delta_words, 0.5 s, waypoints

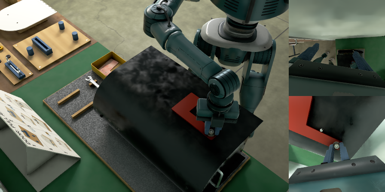R 204 821 556, 1 100 0, 100 -1 -10, 19. L 427 506 511, 27 94 -19, -87 15 -47, 110. Base. Camera 1106, 0 77 64, 100 0 0

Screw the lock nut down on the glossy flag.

R right 0 ccw 5 close 19 L right 0 B500500500
